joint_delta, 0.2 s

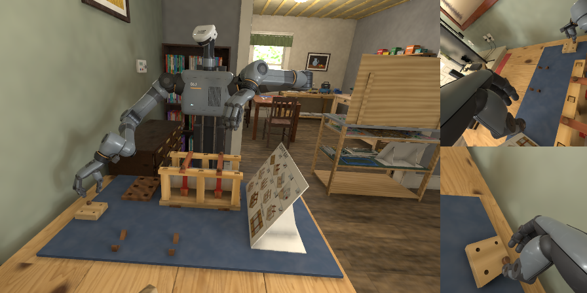R joints 19 45 -31 88 11 -78 85, 603 -400 819, 1 1 -100, 59 -81 0, 32, tips 16 23 124, 26 71 125, 6 71 124, -15 71 121. L joints 67 86 -54 129 85 -58 27, 540 159 1124, 1 0 -100, -81 59 -1, 36, tips 17 -21 124, 26 -73 125, 6 -73 125, -15 -73 121. Torso joints 682. Base. Camera 1332 159 1322, -94 -5 -34, -7 100 5

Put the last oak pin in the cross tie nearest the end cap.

R507485499453490509524501t500500500i500500500r500500500 L500501500500501500500501t500501500i500500500m500500500r500500500 B500500500
